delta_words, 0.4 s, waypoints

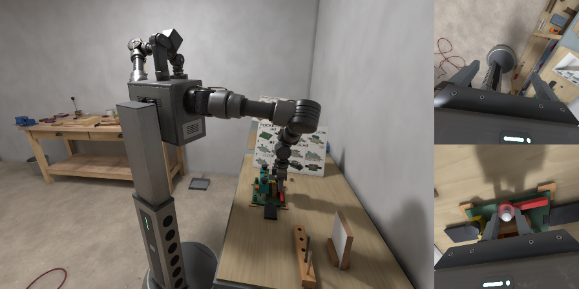R 290 629 933, 0 100 0, -22 0 -98, 34. L -253 202 1450, 0 100 0, 99 0 -11, 110. Base. Camera 691, -2 37 93, 100 5 0

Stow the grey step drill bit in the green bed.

R up 58 open 6 L right 0
